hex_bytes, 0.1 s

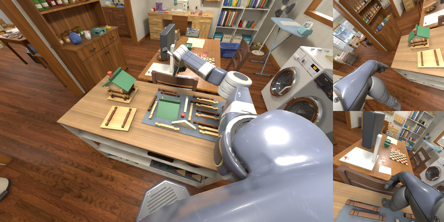R 67 458 716, -22 97 13, 46 -2 89, 27, tips 15 25 125, 24 66 126, 6 68 126, -10 40 66, -21 39 60. L -473 219 159, 0 100 0, 47 0 -88, 96, tips 15 12 123, 21 -106 124, 4 -106 125, -13 -107 122, -28 -104 102. Base. Head -28 51. Camera 647, 0 78 62, 100 0 0

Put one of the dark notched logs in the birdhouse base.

7DF7EC8AC78D775790C6B8008008008007F47FA800800800800800800800800800800800800800800800000800800800800800800800800800800800800800800800800800800800800
